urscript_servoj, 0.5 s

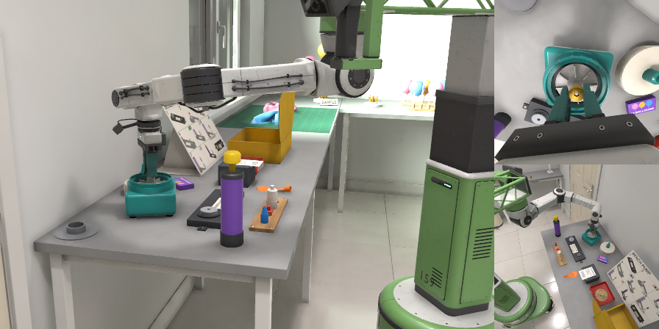R joints -7 88 100 77 -90 -79 104, 787 -307 122, 0 0 -100, 10 -99 0, 26. Torso joints 408. Base. Camera 989 1174 537, -31 -92 -26, -95 32 1
servoj([-0.1166, 1.5289, 1.7510, 1.3365, -1.5714, -1.3867, 1.8152])
rq_move(184)
set_torso([0.408])
set_base([0.000, 0.000, 0.0000])

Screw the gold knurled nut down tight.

servoj([-0.1162, 1.5253, 1.7499, 1.3348, -1.5673, -1.3868, 2.4219])
rq_move(254)
set_torso([0.409])
set_base([0.000, 0.000, 0.0004])
